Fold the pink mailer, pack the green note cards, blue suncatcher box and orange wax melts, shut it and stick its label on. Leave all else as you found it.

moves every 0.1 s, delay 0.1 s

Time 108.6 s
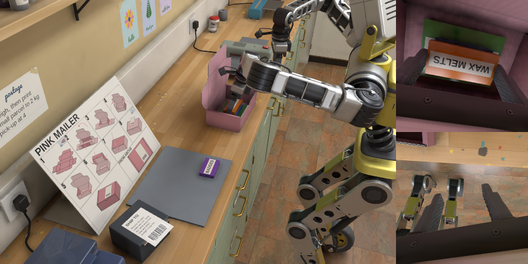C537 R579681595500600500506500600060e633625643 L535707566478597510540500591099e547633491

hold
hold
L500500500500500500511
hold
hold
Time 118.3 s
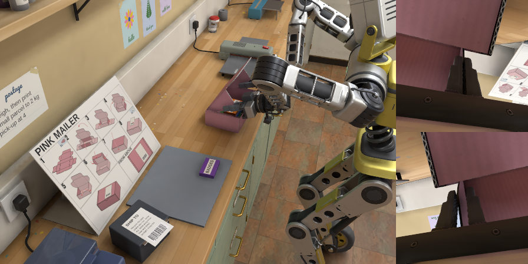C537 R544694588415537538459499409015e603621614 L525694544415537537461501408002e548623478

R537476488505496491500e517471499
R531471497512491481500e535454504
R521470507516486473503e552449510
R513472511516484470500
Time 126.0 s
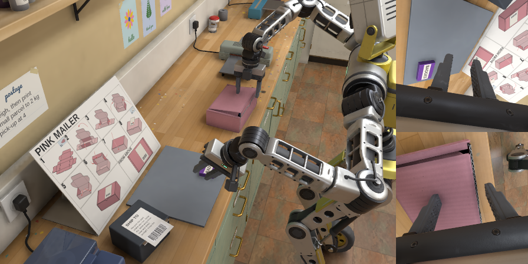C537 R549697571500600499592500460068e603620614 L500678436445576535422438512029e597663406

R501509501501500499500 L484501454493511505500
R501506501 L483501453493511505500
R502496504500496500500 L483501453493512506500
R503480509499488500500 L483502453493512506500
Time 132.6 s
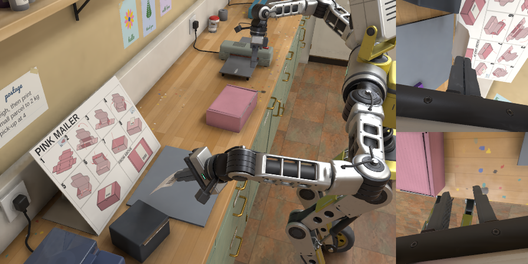C537 R557684607490597478513523596034e631633644 L488674437431558544451419532000e597651404

L523500558501498500500e510499496
L523500558e504498498
L523500558500499499500e497498500
L523500558500498499500e491498501
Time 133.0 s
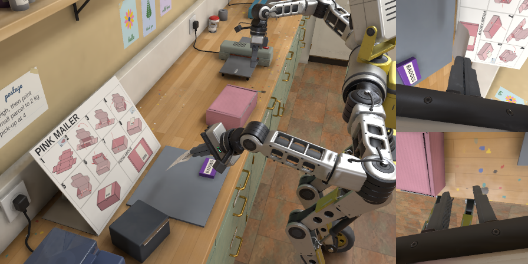C537 R557684607490597478513523596034e631632644 L498673462430558542451419530000e599650404

L523501557e485499503
L522500557501498500500e479499506
L522500557501498500500
L522500557500498500500
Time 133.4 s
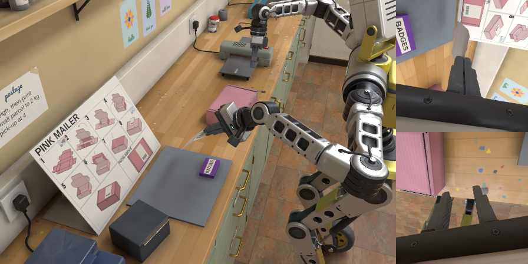C537 R557684607490597478513523596034e631632644 L507673483429558541450418529000e594650405

L522500556500498500500
L522500556500498500500e453498528
L523500557500498500500e448496538
L523500557500498500500e447493546
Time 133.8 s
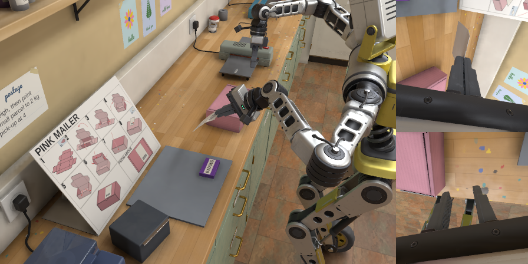C537 R557684607490597478513523596034e631632644 L517673508428558539449418528000e576649414

L523500557500498500500
L522500557500498500500
L523501557501498500500
L523500557501498500500
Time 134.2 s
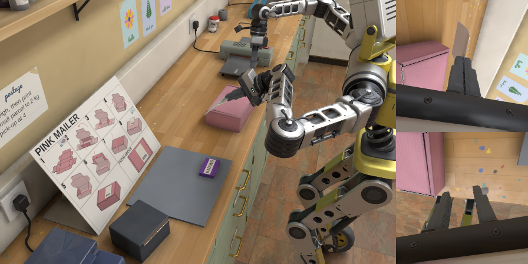C537 R557684607490597478513523596034e631632644 L528673535427558536448418525000e550647445

L523500557e478494574
L522501554500499500500e487492570
L521502549e495497564
L520504544e501498557
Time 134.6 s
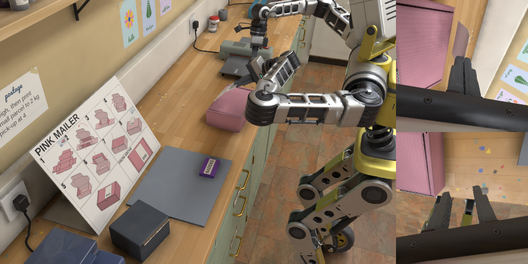C537 R557684607490597478513523596034e631632644 L536674556426557535448418524000e544645469

L518504540500500500500e505489549
L512503527e505487531
L505501511
hold
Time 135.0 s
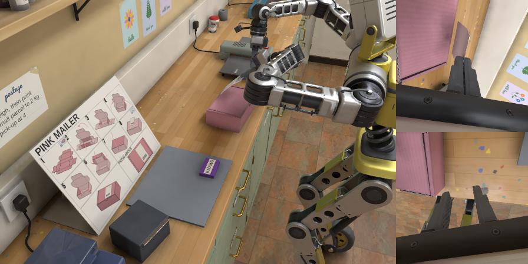C537 R557684608490597478513523596034e631632644 L542675570426558534448418524000e545642489

hold
hold
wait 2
R501500501
hold
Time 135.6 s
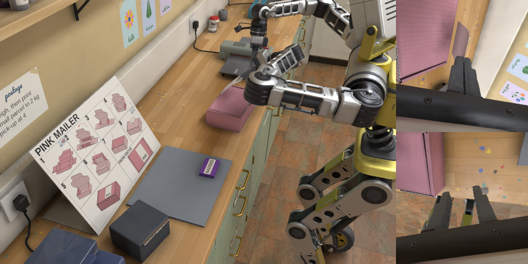C537 R558684607490597478514523596034e631632644 L542675570426558535448418524000e545641489

hold
hold
L500505500
L500510500500501500500
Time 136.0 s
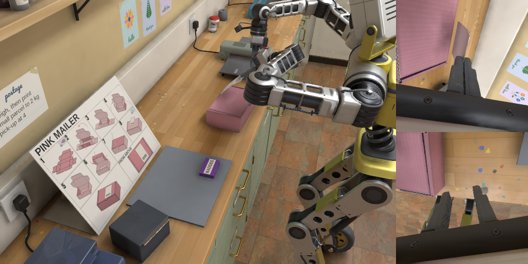C537 R558684608490597478513523596034e631632644 L542676570426558535448418524000e545642489

L501513499500501501500
L502515498501500502500
L506519497502500504500e501503505
L510522496502500506500e502497509
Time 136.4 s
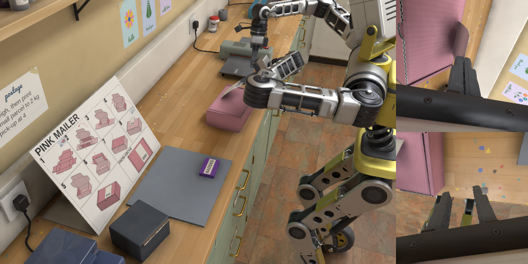C537 R558684608490597478513523596034e631632644 L544683569425555536450416523000e545644490

L511521495503500507500e503496512
L509520496503500506500e502496511
R500500500 L505518497503500505500e504494513
L503515498502500504500e504493512
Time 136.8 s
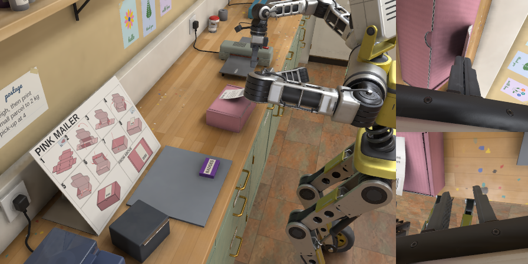C537 R558684608490597478513523596034e631632644 L547690567420547538458412520000e546643494

L502511499501500503500e504494511
L501508500501500502500e504496510
L500505500
hold
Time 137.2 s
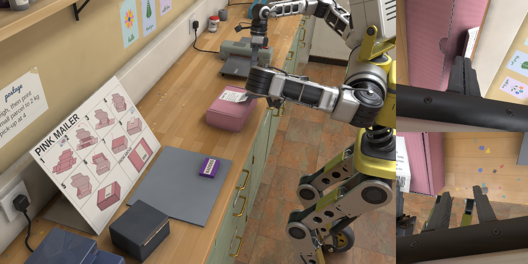C537 R558684608490597478513523596034e631632644 L548695567418543539462409518000e547641498

hold
hold
R486503489503505497500
R472505478507510495500
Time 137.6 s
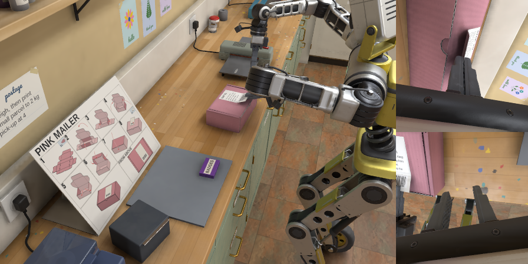C537 R556684606491597480517522596034e628632642 L548695567418543539461410518000e547641498

R465506472508511494500
R466506473508511495500 L500500500
R466506474508512496500
R467506474509511496500
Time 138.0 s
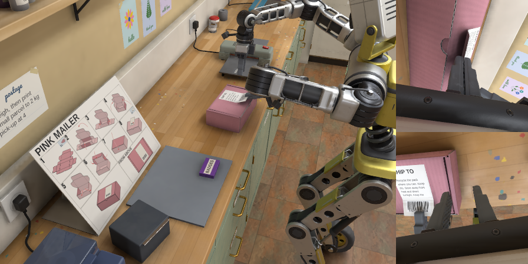C537 R543686596496600491532510594034e613630632 L548695567418543539461410518000e547641499

R471507472507508497500
R476509470504505498500
R481511470502503500500
R484512471
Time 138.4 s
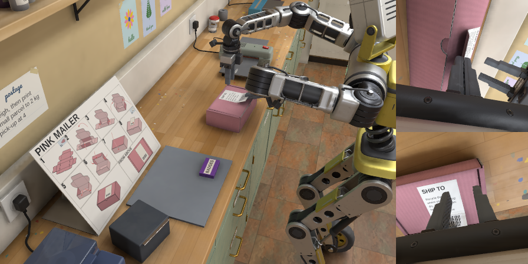C537 R531690584501600500542500591034e598631614 L548695567418543539461410518000e547641499

R489515477e489507479
R493518485e493507486
R497512494
R499504498
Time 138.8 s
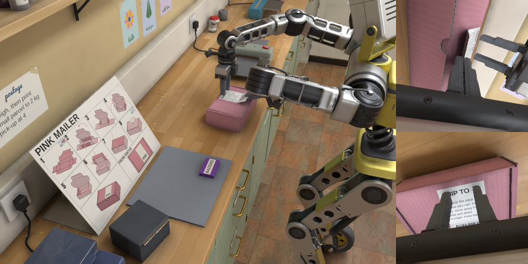C537 R527696575500600500543500590034e593635604 L548695567418543539461410518000e547641499

hold
hold
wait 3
L500501500
hold
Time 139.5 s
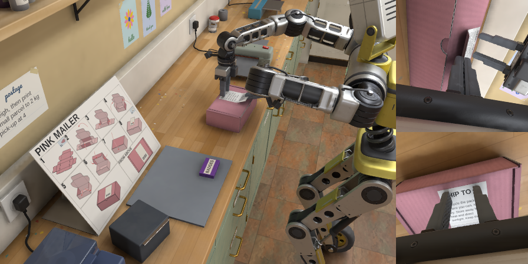C537 R527697575500600500543500590034e593635604 L548695567418543539461410518000e547641499

hold
hold
R500506500
R500511500
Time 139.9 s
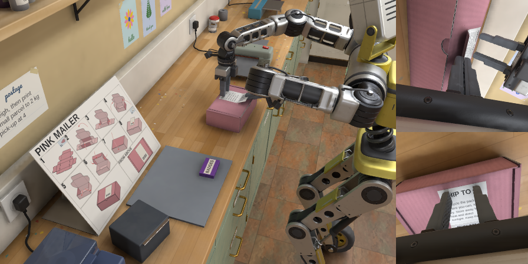C537 R527697575500600500543500590034e593635604 L548695567418543539461410518000e547641499

R500510500
L500500500500500501512
hold
hold
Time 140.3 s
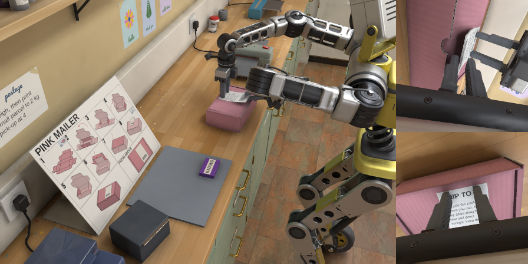C537 R527698575499600500543500590034e592636604 L548695567418542539462409518012e547641499

hold
L502500499499500498500
L513498491496500492500e501484497
L522496480491501485505e500474487
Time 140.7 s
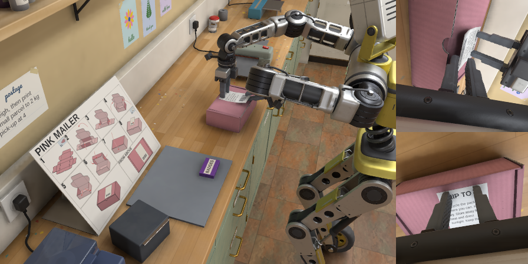C537 R527698575499600500543500590034e592636604 L549695566419545538460410519012e547641499

R500502500 L511494464483504478500
R501497499 L494492451478507474504
R510495496 L483487446478510475500
R518496492 L481485447480513478505
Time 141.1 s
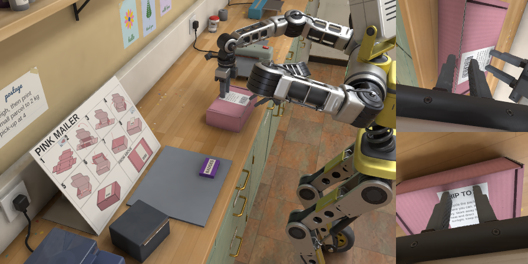C537 R527698575500600500543500590034e593636604 L551692549441576528438435543021e546630481

R514503494 L478483449482515482500
R504510498 L474482450484517486504
R500509500 L472482450486518487500
L474484453488517488500
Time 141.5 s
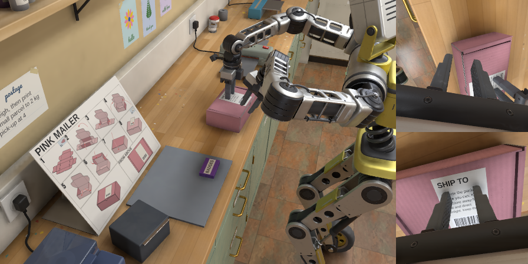C537 R532699573499600500543500590034e594634607 L541684528466593517439465571030e552628450

R500502500 L484491471492511492500e510501481
R502497499 L494497490
R510495495
R517496492
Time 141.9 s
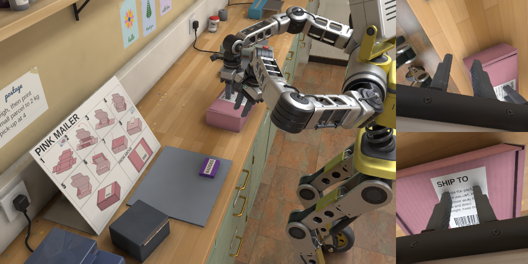C537 R532698572500600500543500590034e594634607 L536681518477597512446478581030e557629439

R513503494
R505510498
R500509500
hold
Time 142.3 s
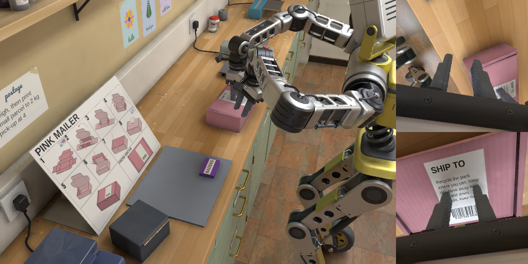C537 R537699570499600500543500590034e596633610 L536681517477597511446477581030e556629439

R500501500
R502497499
R510495495
R517496492
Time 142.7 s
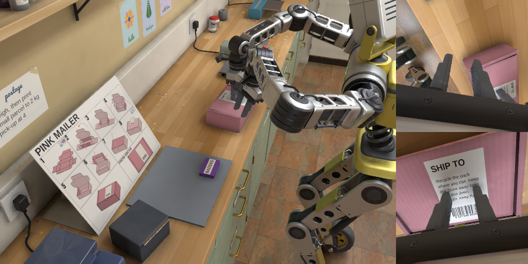C537 R537698570500600500543500590034e596633610 L536681517477597511446478581030e556629439

R513503494
R505510498
R500509500
hold
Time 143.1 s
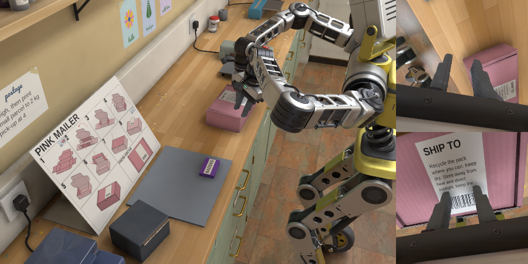C537 R542699568499600500543500590034e597631612 L536681517477597511446478581030e556629439

R499501500
R501497499
R509495496
R517496492
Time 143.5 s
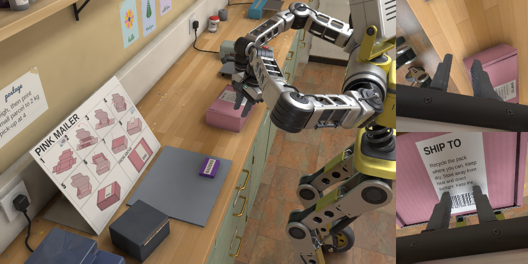C537 R543698567500600500543500590034e598631613 L536681517477597511446478581030e556629439

R514503494e503495503
R505510498
R500509500
hold
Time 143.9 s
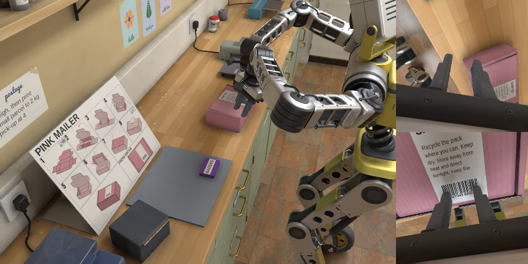C537 R547699566499600500543500590034e599630614 L536681517477597511446478581030e556629439

R500501500
R500494500500500499504
R503478504
R507464509500500500510
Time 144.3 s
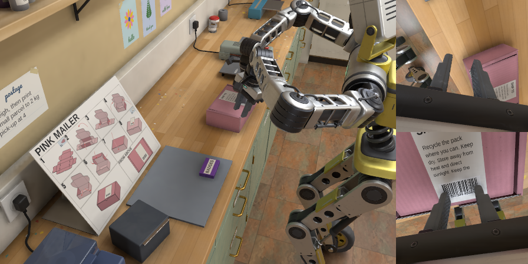C537 R547697566500600501543500590038e599629613 L536681517477597511446478581030e556629439

R513463517
R518467524500500500512
R521470528e526484523
R521473527e526486521
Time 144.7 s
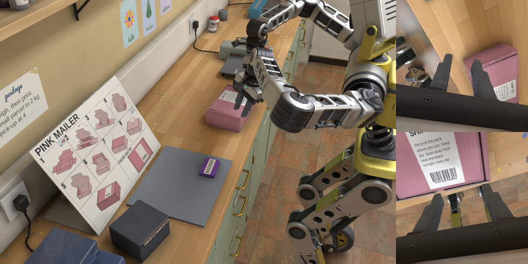C537 R554681575499600500543500590060e609621622 L536681518477597511446478581030e556629439

R513483516500500499500e516492512
R504494506
hold
hold
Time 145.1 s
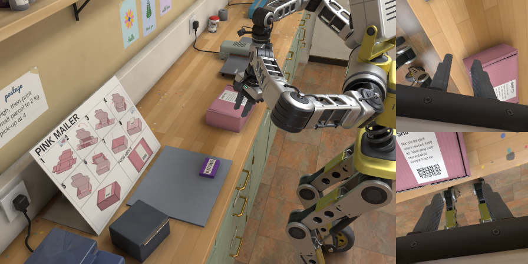C537 R558676580500600500543500590060e613619626 L536681517477597511446478581030e556629439

hold
hold
hold
hold
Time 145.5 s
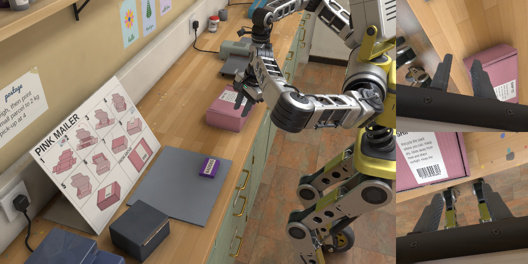C537 R558676580500600500543500590060e613619626 L536681517477597511446478581030e556629439

hold
hold
hold
hold
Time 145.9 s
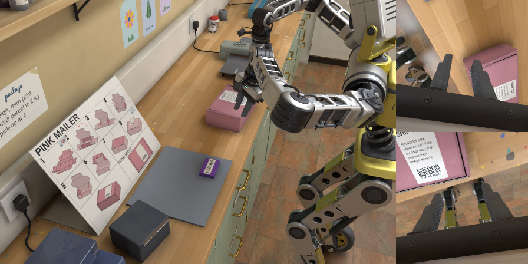C537 R558676580500600500543500590060e613619626 L536681517477597511446478581030e556629439

done
